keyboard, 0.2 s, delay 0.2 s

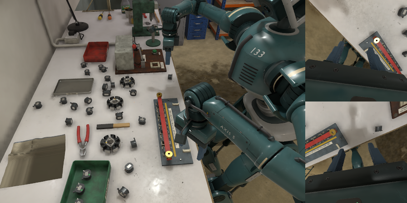R 72 564 940, 0 100 1, 13 -1 99, 60. L 115 564 409, 1 100 -1, -66 1 75, 60. Base. Camera 1568, 0 67 74, 100 1 0

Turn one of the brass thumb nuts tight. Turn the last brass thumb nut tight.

esc
